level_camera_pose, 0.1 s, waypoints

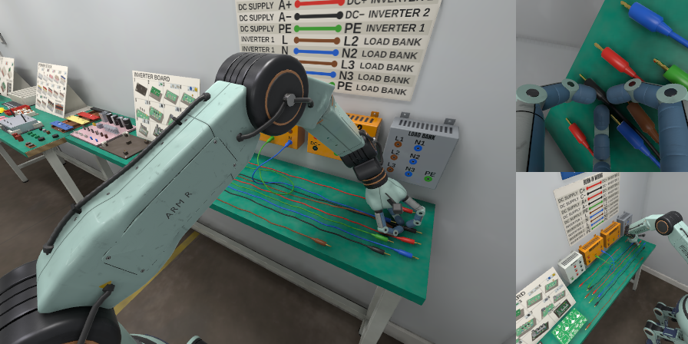R 351 511 432, 52 79 -32, -67 61 41, 15, tips 0 -16 133, 13 7 132, -14 7 133. Camera 519, -4 58 81, 100 6 0
R588628358552579468433561541015t500500500i500500500m500500500

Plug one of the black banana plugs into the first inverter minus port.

R588629358552579468433562541005t500505500i495499500m505498500
